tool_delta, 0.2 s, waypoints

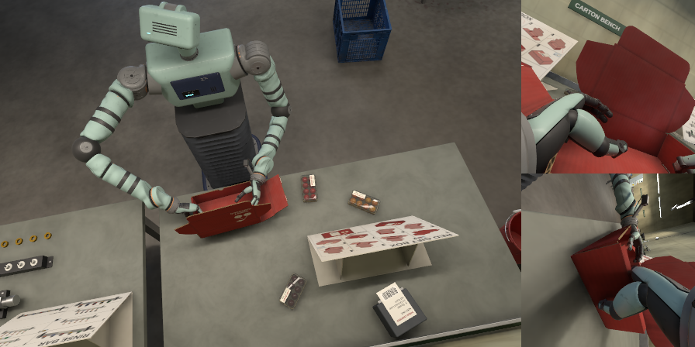R -375 1270 413, 18 88 -44, 97 -7 24, 3, tips 12 35 103, 16 50 103, 3 51 104. L -190 1230 460, -78 18 -60, -56 25 79, 43, tips 13 -11 105, 18 -67 106, 3 -67 105. Base. Camera 2096, -8 90 43, 100 9 0

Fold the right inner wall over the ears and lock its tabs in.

R501500498499500500497t506530480i501484493m501490496 L500500499500500500499t500500500i500500500m500501500 B500500500
